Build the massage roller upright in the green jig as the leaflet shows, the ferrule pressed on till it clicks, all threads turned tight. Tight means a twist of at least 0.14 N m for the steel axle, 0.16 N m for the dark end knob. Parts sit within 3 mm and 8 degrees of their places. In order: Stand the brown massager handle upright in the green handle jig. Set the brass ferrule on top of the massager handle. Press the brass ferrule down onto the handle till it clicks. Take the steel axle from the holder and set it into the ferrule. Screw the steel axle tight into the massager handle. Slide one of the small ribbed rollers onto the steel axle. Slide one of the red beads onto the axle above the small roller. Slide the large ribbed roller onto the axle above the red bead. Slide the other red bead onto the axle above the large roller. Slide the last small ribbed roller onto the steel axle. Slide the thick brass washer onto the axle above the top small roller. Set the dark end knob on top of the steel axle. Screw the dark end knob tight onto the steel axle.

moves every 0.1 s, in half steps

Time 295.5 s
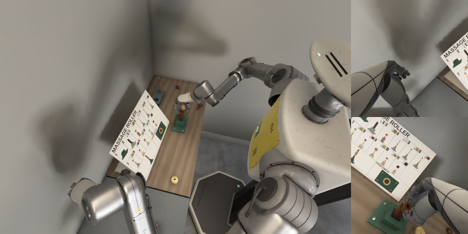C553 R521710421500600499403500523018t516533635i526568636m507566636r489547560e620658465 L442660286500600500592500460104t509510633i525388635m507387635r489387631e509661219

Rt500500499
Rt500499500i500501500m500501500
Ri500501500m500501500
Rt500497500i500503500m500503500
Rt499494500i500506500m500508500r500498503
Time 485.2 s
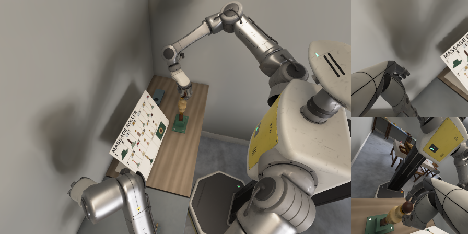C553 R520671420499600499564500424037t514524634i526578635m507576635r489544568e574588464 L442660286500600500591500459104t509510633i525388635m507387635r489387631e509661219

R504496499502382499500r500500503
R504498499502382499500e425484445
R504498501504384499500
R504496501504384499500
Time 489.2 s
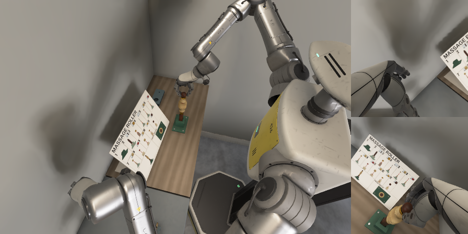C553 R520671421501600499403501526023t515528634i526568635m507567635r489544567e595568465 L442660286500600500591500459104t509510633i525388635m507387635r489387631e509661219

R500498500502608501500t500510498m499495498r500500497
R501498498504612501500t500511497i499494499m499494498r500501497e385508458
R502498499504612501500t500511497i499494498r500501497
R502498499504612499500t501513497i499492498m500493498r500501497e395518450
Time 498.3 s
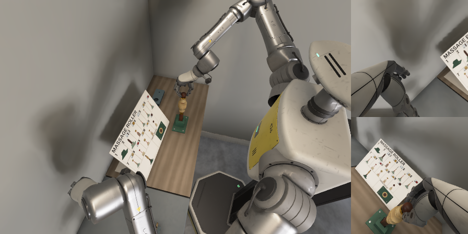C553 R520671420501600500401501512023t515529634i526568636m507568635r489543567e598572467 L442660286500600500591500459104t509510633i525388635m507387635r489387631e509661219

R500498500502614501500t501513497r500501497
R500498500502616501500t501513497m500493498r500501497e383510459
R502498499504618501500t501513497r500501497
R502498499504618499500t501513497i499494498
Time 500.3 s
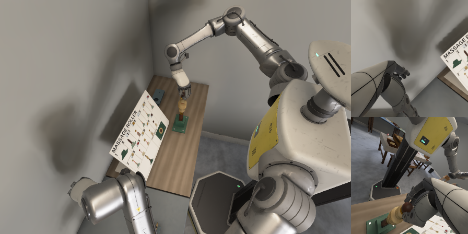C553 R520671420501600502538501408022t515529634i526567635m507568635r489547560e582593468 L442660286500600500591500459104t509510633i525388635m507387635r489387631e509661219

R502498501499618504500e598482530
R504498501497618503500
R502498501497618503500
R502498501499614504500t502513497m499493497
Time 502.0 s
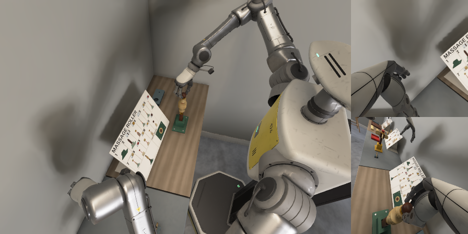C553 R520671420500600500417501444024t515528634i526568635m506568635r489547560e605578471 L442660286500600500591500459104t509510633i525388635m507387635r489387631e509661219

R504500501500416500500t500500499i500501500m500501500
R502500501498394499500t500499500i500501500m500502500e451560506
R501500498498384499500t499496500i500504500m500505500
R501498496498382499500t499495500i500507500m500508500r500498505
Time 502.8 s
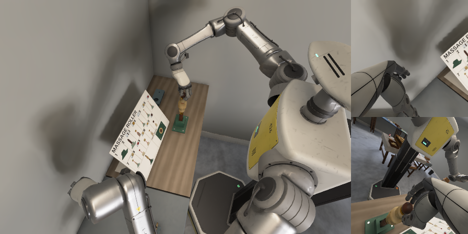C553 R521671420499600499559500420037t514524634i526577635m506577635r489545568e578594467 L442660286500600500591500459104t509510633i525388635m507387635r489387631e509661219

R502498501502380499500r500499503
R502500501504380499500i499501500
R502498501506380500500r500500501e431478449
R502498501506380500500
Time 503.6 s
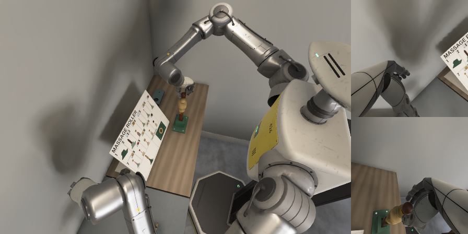C553 R521672420500600499577500563037t514524634i525577635m506577635r489544571e558585452 L442660286500600500591500459104t509510633i525388635m507387635r489387631e509661219

R501496502502380501500e515458498
R501498502501382502500
R501498502501380502500
R501496502501380502500e564466531
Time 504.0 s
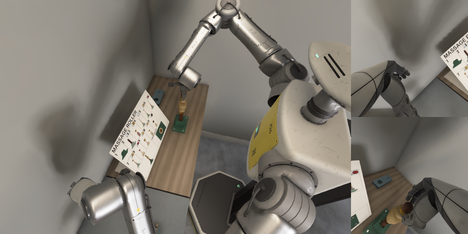C553 R520672420501600499502501600037t514524634i525578635m506577635r489544571e565578455 L442660286500600500591500459104t509510633i525388635m507387635r489387631e509661219

R501496502499380502500
R502496501499382502500
R502498499498380501500e612484546
R502498499498382501500
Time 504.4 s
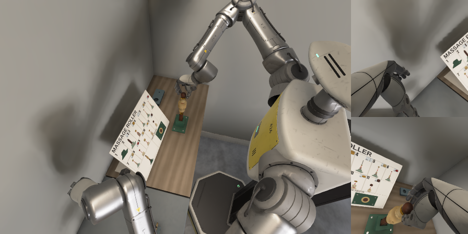C553 R520672420502600501425501566037t514524634i525578635m506577635r489544571e584573464 L442660286500600500591500459104t509510633i525388635m507387635r489387631e509661219

R504496499497392503500
R504498499495400503500e571482512
R502498499496416501500
R500494500497436503500e521488499
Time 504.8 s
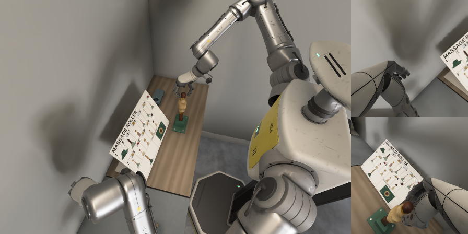C553 R521672420502600501401502489037t514524634i525578635m506577635r489544571e598569466 L442660287500600500591500459104t509510633i525388635m507387635r489387631e509661219

R498494501497460503500
hold
hold
hold
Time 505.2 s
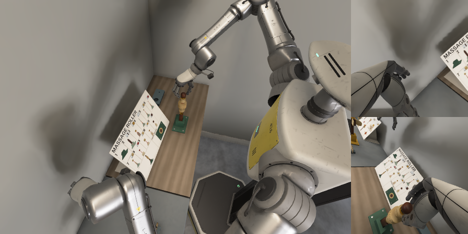C553 R520671421501600501404501472037t514524634i525578635m506577635r489544571e600568467 L442660287500600500591500459104t509510633i525388635m507387635r489387631e509661219

hold
Rt501504500i500497500m500496500
Rt501505500i500495500m500495500
Rt501505500m500495500
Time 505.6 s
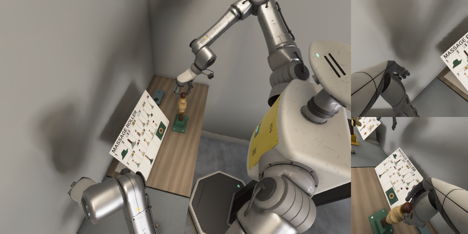C553 R520671420501600500404501472031t515527634i525575635m506574635r489544571e600569467 L442660286500600500591500459104t509510633i525388635m507387635r489387631e509661219

Rt501504500i500495500m500495500
Rt501504500i500495500m500495500
Rt500499500i500495500m500495500
Rt500502499i500499499m500499499
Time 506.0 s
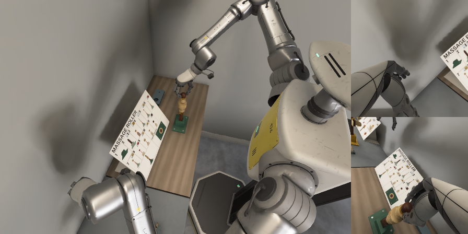C553 R520671420501600500404501472025t515528635i525570636m506569636r489544571e601569467 L442660286500600500591500459104t509510633i525388635m507387635r489387631e509661219

Rt501509498i500498499m500498499r500500499
Rt502515497i500497499m500497498r500500497
Rt501514497i499495499m500495498
R505500497500510500500t501513497i499493499m500494498r500500497
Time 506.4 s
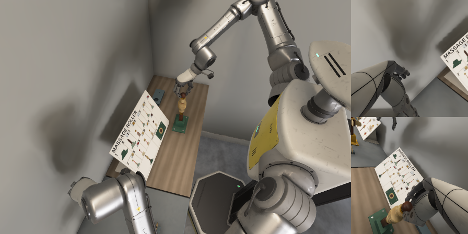C553 R520671421501600500404501473022t515531634i526571635m506569635r489544568e600569467 L442660286500600500591500459104t509510633i525388635m507387635r489387631e509661219

R505500497500528500500t501512497i499492498m500493498r500500497
R502500499500556500500t501512497r500500497e493534513
R502500501502584501500t501512497m500494498r500500497
R499500504502606501500t501513497m500495498r500501497
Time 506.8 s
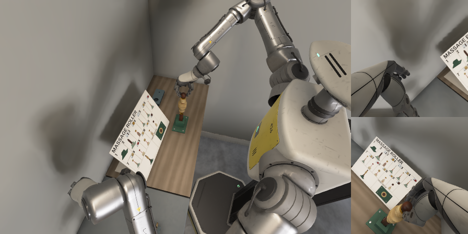C553 R521672421501600499402501519022t515531634i526570635m506568635r489544564e599573468 L442660286500600500591500459104t509510633i525388635m507387635r489387631e509661219

R498498501504616501500t501513497r500501497
R501498498504620501500t501513496r500501497
R501500498504620501500t501513496r500501498e374516451
R502500499504620499500t501513496
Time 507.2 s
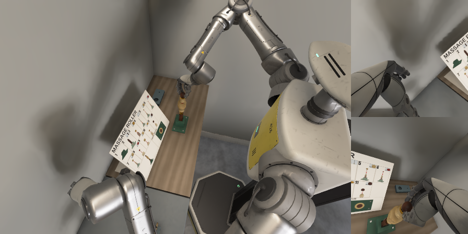C553 R520672421500600499441501581022t515531634i526570635m506568635r489545561e578577463 L442660286500600500591500459104t509510633i525388635m507387635r489387631e509661220

R504498499503620497500t501513497r500502499e397514444
R504498499502620499500
R504500499502620499500
R506500500502620499500e455532476
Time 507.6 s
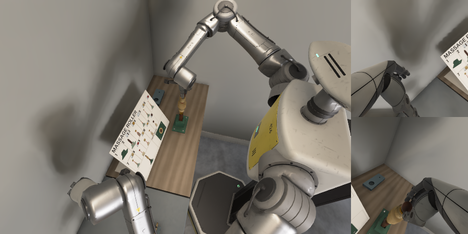C553 R520672420499600500534500594022t515531634i526570635m506568635r489547560e561582454 L442660286500600500591500459104t509510633i525388635m507387635r489387631e509661219

R506500502501620498500
R504498499501620498500e486532498
R504500499498620499500
R502500501500620500500
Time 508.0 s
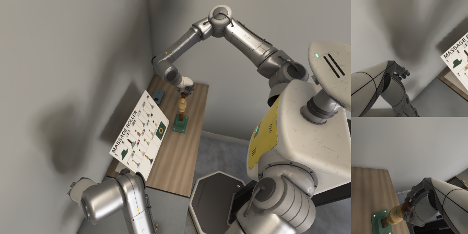C553 R521672420500600501589500545022t515531634i526570635m506568635r489547560e558588453 L442660286500600500591500459104t509510633i525388635m507387635r489387631e509661219

R504498501500620500500e526532527
R504500501498622499500
R504500501498622501500
R504498501498622501500
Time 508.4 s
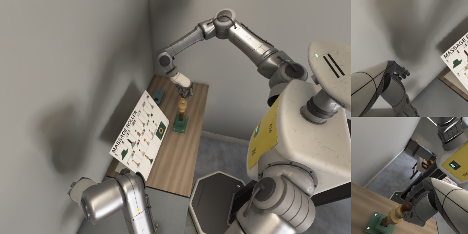C553 R520672420500600501587500451022t515531634i526570635m506568635r489547560e566594461 L442660286500600500591500459104t509510633i525388635m507387635r489387631e509661219

R504498501498620501500e577508545
R502500501498620501500
R502498501499620502500
R502498501499622502500
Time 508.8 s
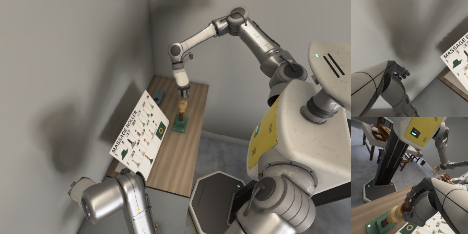C553 R520672420501600502530501405022t515531634i526570635m506568635r489547560e584594470 L442660286500600500591500459104t509510633i525388635m507387635r489387631e509661219

R502500501497622503500
R502500501497620503500e591468517
R504498501499620504500
R502498499499610504500
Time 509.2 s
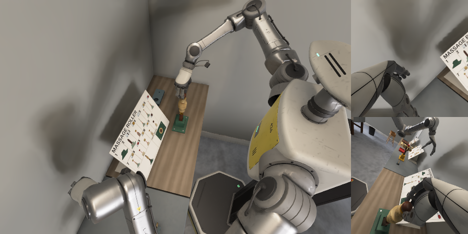C553 R520672421501600501438502422022t515531634i526570635m506568635r489547560e602587473 L442660287500600500591500459104t509510633i525388635m507387635r489387631e509661219

R502498499499590504500
R501498498499558502500
R501498498499526502500
hold
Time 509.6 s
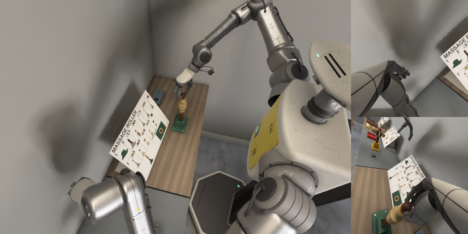C553 R520672420500600500415500448022t515531634i526570635m506568635r489547560e604576470 L442660286500600500591500459104t509510633i525388635m507387635r489387631e509661220

hold
hold
hold
hold
Rt501510497i498494498m500497499
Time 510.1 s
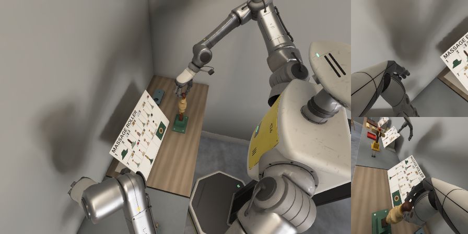C553 R520672420500600500415500448022t515531634i526570635m506568635r489547560e604575470 L442660286500600500591500459104t509510633i525388635m507387635r489387631e509661219

R502498499500494500500t500503500i499498500m500499500
R502498499500472500500t500499500i500501500m500501500
R504500499500448500500
R504500501498420499500i500501500m500501500
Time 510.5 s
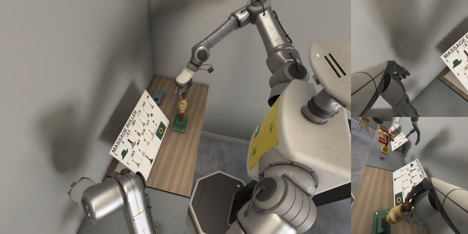C553 R520672420501600501426501432025t515529634i526571636m506569635r489547560e605582472 L442660286500600500591500459104t509510633i525388635m507387635r489387631e509661219

R502500501498398499500t500499500i500501500m500501500
R501500498498388499500t500497500i500503500m500503500
R501500496498384499500t499494500i500505500m500507500r500499503
R503498497498384499500t499496500m500507500r500497507
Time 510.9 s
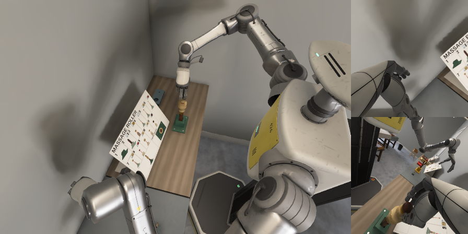C553 R520672420500600500495500400032t514526634i526575636m506573635r489547561e594594473 L442660287500600500591500459104t509510633i525388635m507387635r489387631e509661220

R503498497501384498500r500497507e395514466
R502498499502384499500r500498506
R502498499502384499500r500499504
R502500501504386499500r500500503e406492449
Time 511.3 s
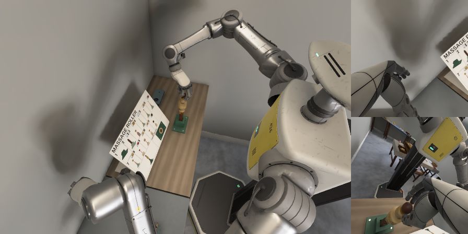C553 R521672420499600498571500430037t514524634i526577636m506577635r489543569e575596466 L442660286500600500591500459104t509510633i525388635m507387635r489387631e509661219

R502498501504388499500
R502498501504398499500
R502498501504416499500
R503498503504450499500
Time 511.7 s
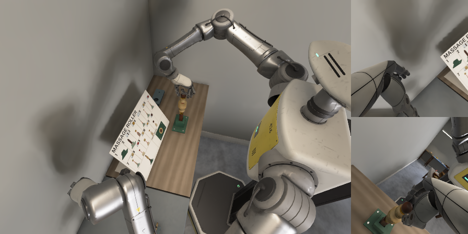C553 R521672420500600498600500495037t514524634i526577636m506577635r489544571e563593458 L442660286500600500591500459104t509510633i525388635m507387635r489387631e509661219

R503498503
hold
hold
hold
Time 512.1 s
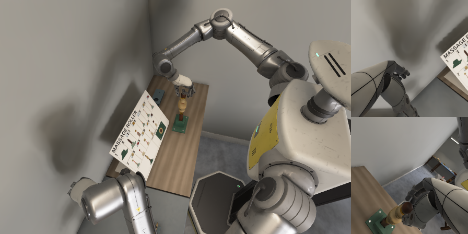C553 R521672420500600500600500503037t514524634i526577636m506577635r489544571e561593457 L442660286500600500591500459104t509510633i525388635m507387635r489387631e509661219

hold
hold
R504500501
R503500503
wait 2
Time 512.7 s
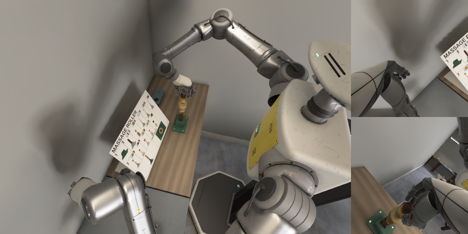C553 R521672421500600500600500503037t514524634i526577636m506577635r489544571e561593457 L442660286500600500591500459104t509510633i525388635m507387635r489387631e509661219

hold
Rt501504500i500495500m500497500
Rt501506500i500494500m500495500
Ri500494500
Rt501505500i500494500m500495500
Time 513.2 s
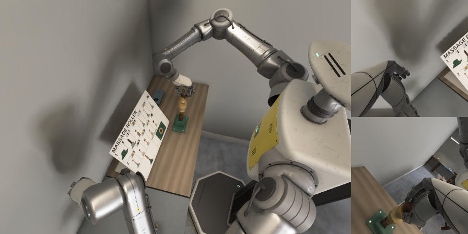C553 R521672421500600500600500503027t515529634i526571636m506572635r489544571e561593457 L442660286500600500591500459104t509510633i525388635m507387635r489387631e509661219

Rt501505500i500494500m500495500
Rt500500499i499499500m500495500
Rt500504499i499497499m500499500
Rt501510497i499495498m500498498r500500498
Rt501514497i499494498m500497498r500500497
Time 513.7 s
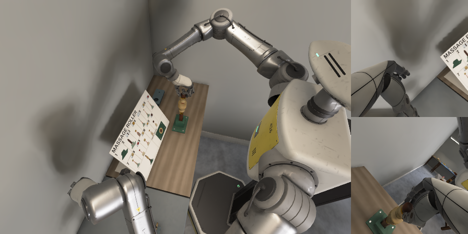C553 R521672421500600500600500503024t515529634i526569636m506570635r489544570e561593457 L442660286500600500591500459104t509510633i525388635m507387635r489387631e509661219

Rt501513497i499494498r500500497
R504498499500516500500t501512497i499493498m500496498r500500497
R504498499500546500500t501512497m500495498r500500497
R502498501500574500500t501512497r500500497e529512522
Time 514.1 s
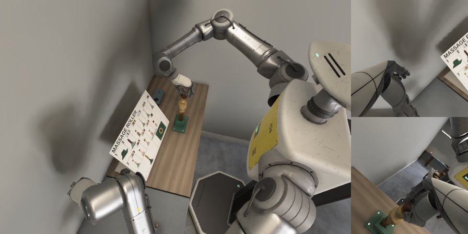C553 R521672420500600501598500481023t515530634i526568636m506570635r489544566e563594458 L442660286500600500591500459104t509510633i525388635m507387635r489387631e509661219

R504498501499596502500t501513497r500501497
R504498501499608502500t501513497i499493498r500501497
R504498501499610502500t501513497r500501497
R502498501499610502500t501513497e579502539
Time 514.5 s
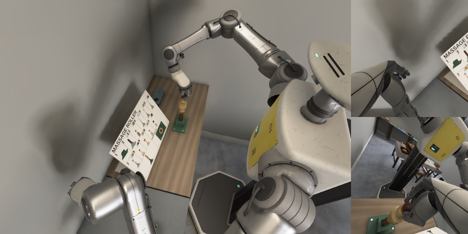C553 R521672420500600501558501419022t515531634i527568636m506570635r489545562e575596466 L442660286500600500591500459104t509510633i525388635m507387635r489387631e509661219

R502498501498612501500t501513497r500501498
R502498501498612501500t501512497
R502500501499612502500t501512497i498492498r500501499
R502498501499612504500t501512497
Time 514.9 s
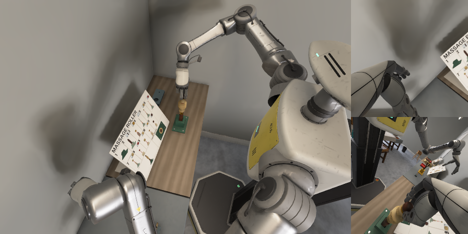C553 R520672420502600501491502400022t515531634i527568636m506570635r489546560e594593473 L442660286500600500591500459104t509510633i525388635m507387635r489387631e509661219

R502498501499610504500t501512497e576462510
R502498501499602504500t501513497
R502498499499586504500t501513497
R501498498499560504500t501513497
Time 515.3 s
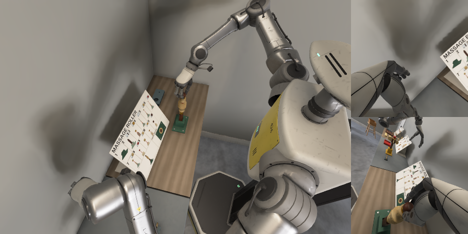C553 R521672420500600500424501435022t515530634i526567635m507570635r489546560e606584473 L442660286500600500591500459104t509510633i525388635m507387635r489387631e509661219

R501496498499528502500t501513496i499494498
Rt500513496m500494498
R502498501t500510497i499497499
Rt500508498i499498499m500495498
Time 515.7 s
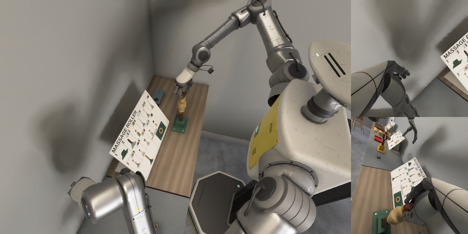C553 R520672421500600500419500441021t515531634i526566635m507571635r489546560e606580472 L442660287500600500591500459104t509510633i525388635m507387635r489387631e509661220

Rt500508498
Rt500508498
Rt500504499i500499500m500497499
R502498499500498500500t500501500i500499500m500499500
R502498499500482500500t500499500i500501500m500501500
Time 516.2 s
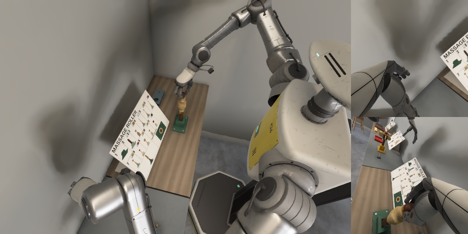C553 R520672420500600500420500440023t515530634i526567635m507571635r489546560e606581472 L442660286500600500591500459104t509510633i525388635m507387635r489387631e509661219

R502498499500456500500
R502500501500436500500t500499500i500501500m500501500
R502500501500426500500i500502500m500501500
R502500499498438499500t499496500i500505500m500505500r500500501
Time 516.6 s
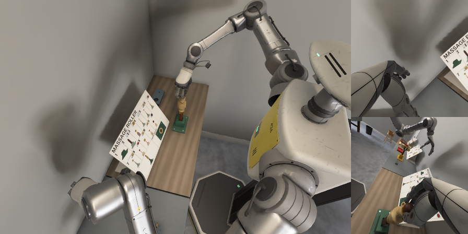C553 R520672421500600501450501413026t515529634i526568635m507573635r489546560e603590474 L442660287500600500591500459104t509510633i525388635m507387635r489387631e509661219

R502498499498468499500t499495500i500509500m500505500r500498505
R502498499t499496500m500503500r500499506
Rr500499506
Rr500499506
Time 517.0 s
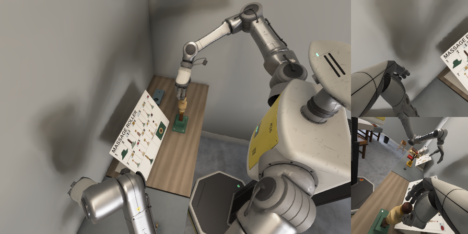C553 R520672420500600500463500407037t514524634i526577635m507578635r489545566e601592474 L442660286500600500591500459104t509510633i525388635m507387635r489387631e509661219

Rt501505500i500496500m500497500r500499505
Rt501506500m500495500
Ri499495500m500495500
Rt501504500i499495500m500495500
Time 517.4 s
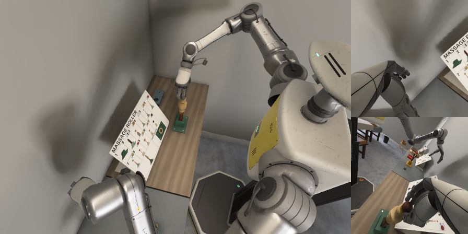C553 R520672421500600500463500407028t515529634i526573635m507573635r489544571e601592474 L442660286500600500591500459104t509510633i525388635m507387635r489387631e509661219

Rt501504500i500496500m500495500
Rt500499500i500501500m500495500
Ri500501500m500498500
Rt501513497i499494499m500496498r500500499
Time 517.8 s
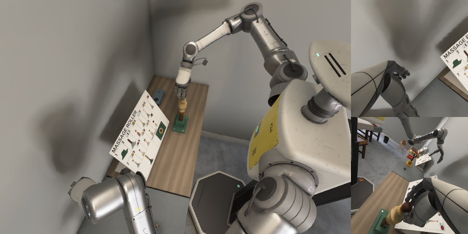C553 R520672420500600500463500407026t515528634i526572635m507569636r489544571e601592474 L442660286500600500591500459104t509510633i525388635m507387635r489387631e509661219

Rt503524493i499489497m500492496r500500497
Rt501516496i499493498m500495498
Rt501517495i499490497m500494497r500500497
Rt502519494i498488497m500492497r500500497
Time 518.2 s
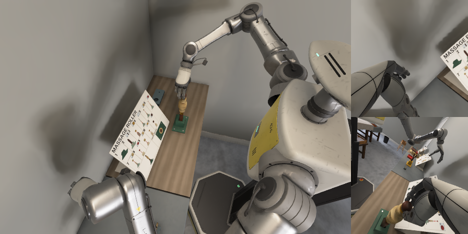C553 R520672420500600500463500407021t516532634i526571635m507568635r489544568e601592474 L442660286500600500591500459104t509510633i525388635m507387635r489387631e509661219

Rt502521493r500500497
Rt502522493m499492497r500500497
Rt502522493i498487496m499491497r500501497
R502498499500504500500t502523492m500491496r500501497
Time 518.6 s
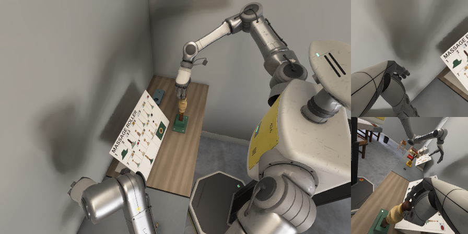C553 R520672420500600500463500407020t516533634i526571636m506567635r489544564e601592474 L442660286500600500591500459104t509510633i525388635m507387635r489387631e509661219

R502498499500514500500t502523492i498486495r500501497
R502498501502524501500t502524491m500491496r500501498
R504498501502530501500t502524491i497486495r500501498
R504498499500534500500t502525491r500501499
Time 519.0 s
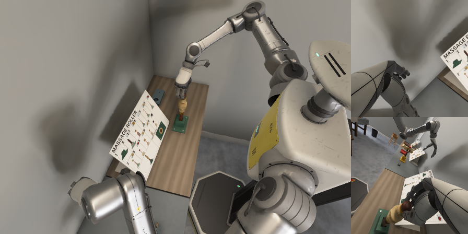C553 R520672421500600501449501414020t516533634i527570635m507567634r489546561e603590474 L442660286500600500591500459104t509510633i525388635m507387635r489387631e509661219

R502498499499536502500t502526490i497484495m499490496
R502498499499536502500t503529489i497483495m499489495
R504498499500536500500t503529489
R502498499500532500500t503528489m500490496
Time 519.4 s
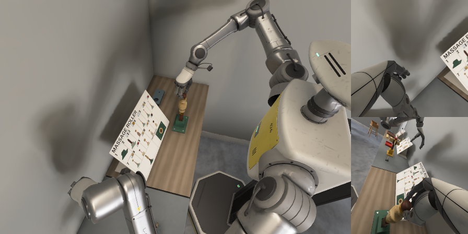C553 R520672421500600500427500432018t516534634i527571636m506565633r489546560e606586474 L442660287500600500591500459104t509510633i525388635m507387635r489387631e509661219

R502498499500528500500t502528489i496481493m501492497
R504498499500522500500t502528489m501494497
Rt502528489i496477492m500498500
Rt502527490i496476492
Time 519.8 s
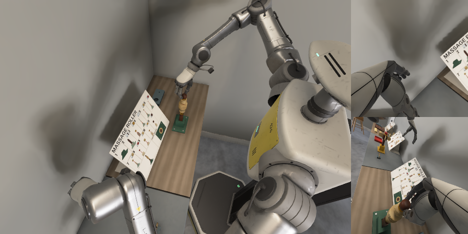C553 R520672421500600500419500441013t516536633i527572636m506559632r489546560e607582473 L442660287500600500591500459104t509510633i525388635m507387635r489387631e509661219

Rt502527490m500500501
Rt502527489
Rt501513496i497487497
Rt500499500i499500500
hold
Rt500499500i500500499m500501500
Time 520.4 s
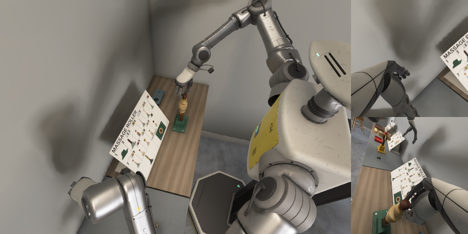C553 R520672421500600500419500441015t516535634i528574636m506559632r489546560e607582473 L442660287500600500591500459104t509510633i525388635m507387635r489387631e509661219

Ri500500499m500502500
Rt500500499i500501500
Rt499496499i500505500m500507500
Rt498490500i499507500m500514502r500498505
Rt498489501i498504500m500514503r500499506
